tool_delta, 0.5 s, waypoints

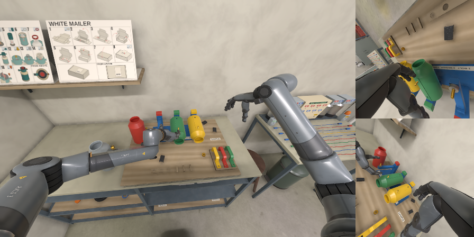R 295 387 480, -1 100 0, -49 0 87, 88, tips 17 -6 124, 28 99 125, 6 99 125, -17 99 122. L -60 563 527, -5 29 95, -78 -61 15, 92, tips 17 7 123, 29 -101 125, 6 -101 125, -17 -101 122. Base. Head -5 41. Camera 795, 0 66 75, 100 0 0

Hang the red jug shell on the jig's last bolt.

R500500500500500500501t500500500i500500500m500500500r500500500 L520552525514531441500t500500500i500500500m500500500r500500500 B500500500 E500500
